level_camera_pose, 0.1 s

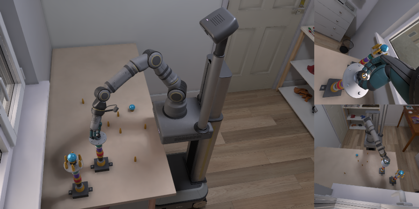R -244 1177 957, 1 100 2, -38 2 -92, 22, tips 10 21 104, 20 56 105, 6 55 105. Base. Camera 1453, 3 70 71, 100 -5 0
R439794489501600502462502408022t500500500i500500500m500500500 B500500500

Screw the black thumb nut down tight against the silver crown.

R439794489501600500416501446007t504515496i499493498m499492497
